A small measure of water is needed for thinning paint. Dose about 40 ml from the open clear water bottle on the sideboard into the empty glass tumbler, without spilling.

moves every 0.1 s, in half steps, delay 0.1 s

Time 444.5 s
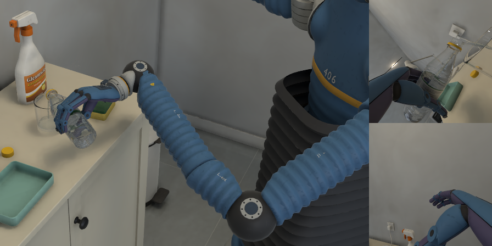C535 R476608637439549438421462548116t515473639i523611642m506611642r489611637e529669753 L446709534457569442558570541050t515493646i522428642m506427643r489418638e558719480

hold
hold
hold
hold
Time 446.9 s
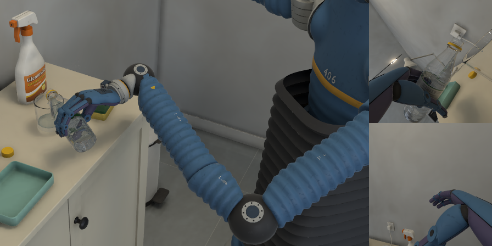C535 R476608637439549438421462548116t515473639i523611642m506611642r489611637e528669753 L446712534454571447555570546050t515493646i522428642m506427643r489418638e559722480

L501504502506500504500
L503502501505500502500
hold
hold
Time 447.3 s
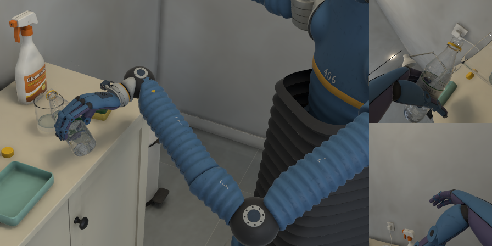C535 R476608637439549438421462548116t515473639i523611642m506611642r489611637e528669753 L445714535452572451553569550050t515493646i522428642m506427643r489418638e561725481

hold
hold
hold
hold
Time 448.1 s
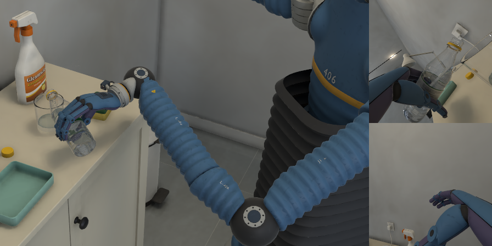C535 R476608637439549438421462548116t515473639i523611642m506611642r489611637e528669753 L445714535452572451553569550050t515493646i522428642m506427643r489418638e561725481

hold
hold
hold
hold
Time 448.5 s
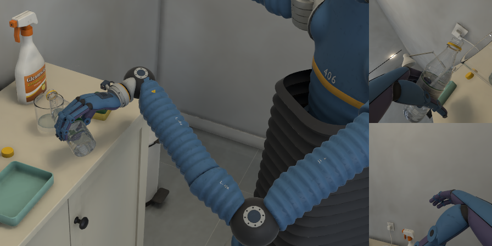C535 R476608637439549438421462548116t515473639i523611642m506611642r489611637e528669753 L445714535452572451553569550050t515493646i522428642m506427643r489418638e561725481

L504492498503500503500
L504488498507500506500
L506484499512500508500
L507482501518500511500e506512504
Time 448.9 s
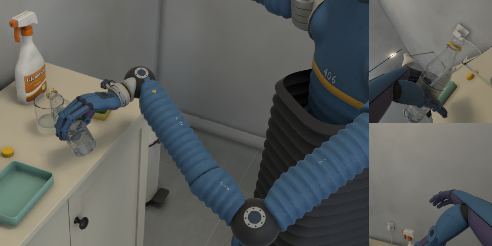C535 R476608637439549438421462548116t515473639i523611642m506611642r489611637e528669753 L445714535450573453551569552050t515493646i522428642m506427643r489418638e561726481

L508480507524502515500e509518505
L508480512530504517500e510526508
L509482516530506517500e514532511
L508484518530508517500e518534510
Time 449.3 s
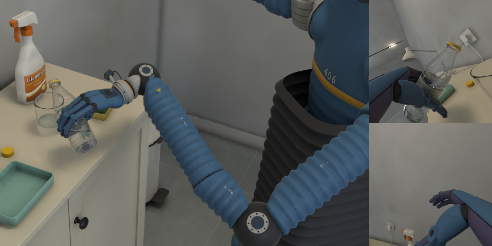C535 R476608637439549438421462548116t515473639i523611642m506611642r489611637e529669753 L446711537442574467545564563050t515493646i522428642m506427643r489418638e563730481

L508484518530510517500e519532509
L508488518530512517500e522534505
L508488518530514517500e524534505
L509492520531514515500e525536506
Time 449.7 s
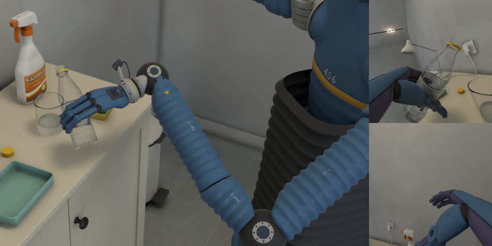C535 R476608637439549438421462548116t515473639i523611642m506611642r489611637e529669753 L446708543431571488542554573050t515493646i522428642m506427643r489418638e568737482

L509492520530514513500e525534506
L506492519530516513500e525534506
L508494518530516513500e527536505
L508496518532516512500e527534507
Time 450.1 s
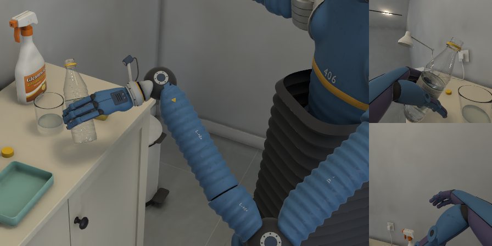C535 R476608637439549438421462548116t515473639i523611642m506611642r489611637e529669753 L447707549424563512546541579050t515493646i522428642m506427643r489418638e574745483

L507496516531516510500e527534507
L509496516531516510500e527532507
L509500516531516510500e530532508
L507502516532516507500e528530509
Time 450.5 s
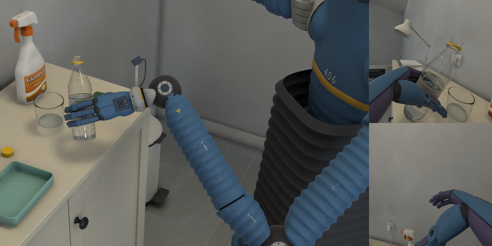C535 R476608637439549438421462548116t515473639i523611642m506611642r489611637e528670753 L448706554422551535553526581050t515493646i522428642m506427643r489418638e580752484

L509504516531516506500e529530511
L508506514531516506500e529532511
L508512514528514505500e528528509
L508518512521512504500
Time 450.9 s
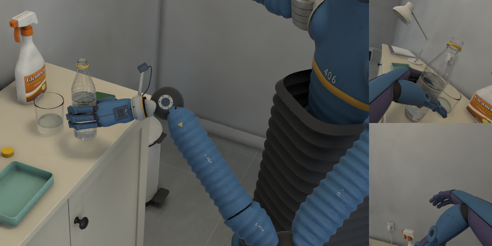C535 R476608637439549438421462548116t515473639i523611642m506611642r489611637e529669753 L449707559425536555562510578050t515493646i522428642m506427643r489418638e586759486

L507522510512508501500
L505526506504504500500
L503520503500502500500
L503510501
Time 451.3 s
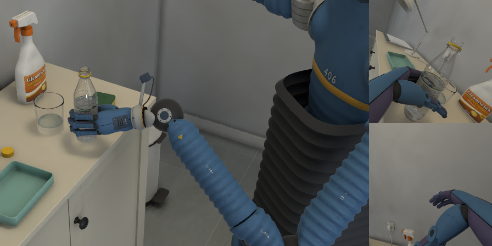C535 R476608637439549438421462548116t515473639i523611642m506611642r489611637e529669753 L450713562428529563567502575050t515493646i522428642m506427643r489418638e591763488

L504504498
hold
hold
hold
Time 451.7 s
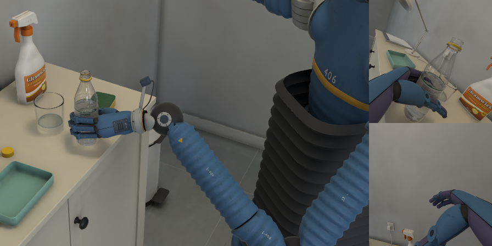C535 R476608637439549438421462548116t515473639i523611642m506611642r489611637e529669753 L451714562428529563567503574050t515492646i522428642m506427643r489418638e592764488

hold
Lt501482501i499516497m500506497r500502500
Lt500503501i500495502m500489500r500490501
Lt500524496i501472502m500475501r500478501
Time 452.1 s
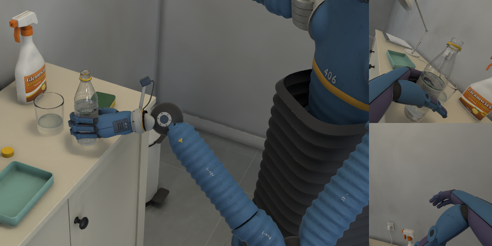C535 R476608637439549438421462548116t515473639i523611642m506611642r489611637e529669753 L451715562428529563567503574050t515493646i522428642m506427643r489417638e592764488

Lt500530494i500466500m499470500r500480500
Lt500531492i500467497m499476499r500481498
Lt500516495i500485498m500485498
Li500496499
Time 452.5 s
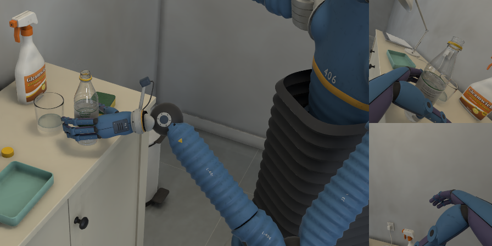C535 R476608637439549438421462548116t515473639i523611642m506611642r489611637e529669753 L451715562429529563567503574110t515520641i523393643m506397644r489395638e592764488

L502496499r500498500
L505494496i500501500
L509488491
L520480480e506494480
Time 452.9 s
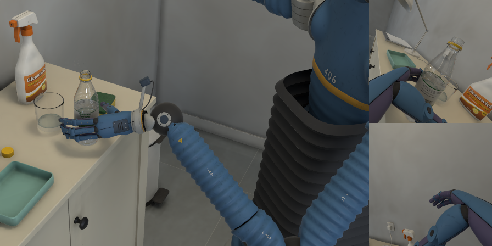C535 R476608637439549438421462548116t515473639i523611642m506611642r489611637e529669753 L451715562429529563567503574116t515527639i523389642m506389642r489388637e592764488

L530470469e512490468
L542460461e517488459
L552452455e521486453
L558446449e523484448
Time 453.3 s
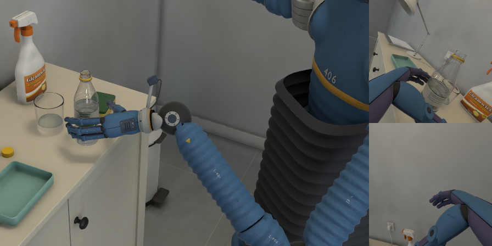C535 R476608637439549438421462548116t515473639i523611642m506611642r489611637e529669753 L457709556428529563567503574116t515527639i523389642m506389642r489388637e595762481

L561438446e524478445
L564434447e523474444
L563432450e521472444
L556436455e516472453
